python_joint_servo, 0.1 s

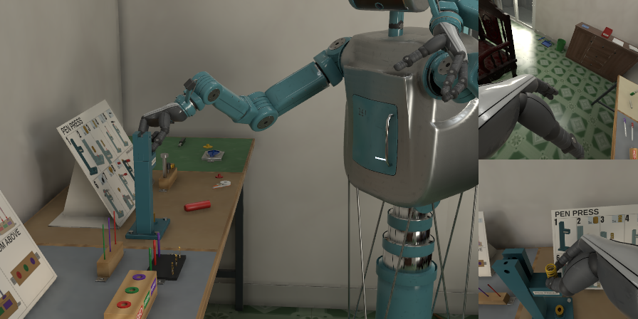R joints 63 18 -37 82 13 -72 96, 724 -155 217, 49 51 -71, 69 -73 -5, 3, tips 15 30 124, 17 57 125, 6 39 74. L joints 49 102 10 143 -92 115 -12, 347 428 441, 78 -1 -62, 25 -91 33, 96, tips 15 12 123, 21 -106 124, 4 -106 125. Torso joints 256. Base. Camera 1232 1481 628, -41 -88 -25, -91 42 0
right.servo_j([1.092, 0.319, -0.646, 1.431, 0.236, -1.258, 1.682])
right.gripper.move(0.003)
right.move_thumb(0.015, 0.030, 0.124)
right.move_index(0.017, 0.057, 0.125)
right.move_middle(0.006, 0.039, 0.074)
left.servo_j([0.854, 1.777, 0.178, 2.491, -1.605, 2.010, -0.210])
left.gripper.move(0.096)
left.move_thumb(0.015, 0.012, 0.123)
left.move_index(0.021, -0.106, 0.124)
left.move_middle(0.004, -0.106, 0.125)
torso.move(0.256)
base.move(0.000, 0.000, 0.000)

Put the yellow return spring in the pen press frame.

right.servo_j([1.090, 0.318, -0.647, 1.432, 0.231, -1.258, 1.685])
right.gripper.move(0.000)
right.move_thumb(0.017, 0.045, 0.120)
right.move_index(0.019, 0.043, 0.120)
right.move_middle(0.005, 0.038, 0.074)
left.servo_j([0.850, 1.779, 0.179, 2.491, -1.605, 2.008, -0.210])
